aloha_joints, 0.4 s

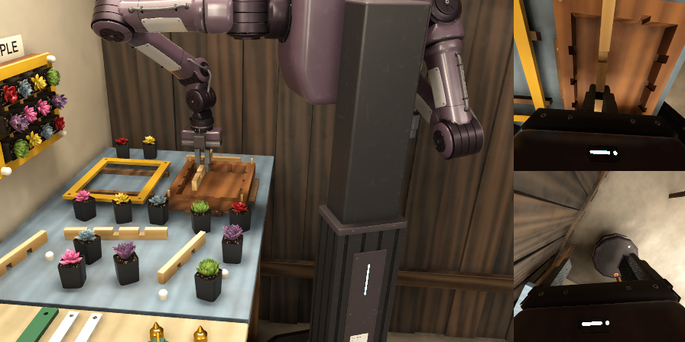R joints -29 6 10 140 24 -114 41, 278 -303 973, 0 0 -100, -93 -36 0, 110. L joints 86 68 -124 118 -56 -18 -65, 328 291 873, 0 0 -100, -34 -94 0, 13. Torso joints 831. Base. Camera -934 472 1411, 89 -24 -40, -26 -97 2
[1.498, 1.184, -2.166, 2.060, -0.976, -0.319, -1.132, 0.12, -0.503, 0.105, 0.169, 2.451, 0.421, -1.994, 0.714, 1.00, 0.831, 0.000, 0.000, 0.000]

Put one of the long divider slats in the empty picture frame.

[1.467, 1.164, -2.173, 2.033, -0.940, -0.329, -1.145, 0.00, -0.503, 0.105, 0.169, 2.451, 0.421, -1.994, 0.714, 1.00, 0.831, 0.000, 0.000, 0.000]
